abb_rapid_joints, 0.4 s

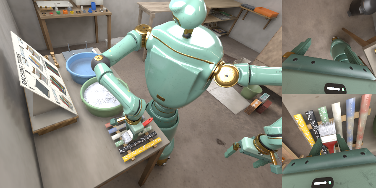R joints 89 9 -88 88 -134 108 65, 468 20 849, -5 2 -100, -35 -94 0, 50. L joints 42 120 -47 130 124 -76 59, 300 471 936, 1 0 -100, 34 -94 0, 110. Torso joints 255. Base. Camera 815 214 1520, -62 -34 -70, -60 79 15
T_ROB_R: MoveAbsJ [88.8,9.1,-88.1,88.3,-133.6,107.8,65.1], vmax, fine, tool0;
T_ROB_R: g_MoveTo 49.8;
T_ROB_L: MoveAbsJ [41.7,120.0,-46.8,129.6,124.2,-75.7,58.5], vmax, fine, tool0;
T_ROB_L: g_MoveTo 110.0;
Set_torso [254.7];
Set_base [0.0,0.0,0.0];

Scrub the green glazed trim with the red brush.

T_ROB_R: MoveAbsJ [86.8,7.8,-87.7,94.8,-136.5,110.1,71.6], vmax, fine, tool0;
T_ROB_R: g_MoveTo 40.0;
Set_base [0.0,0.1,0.0];
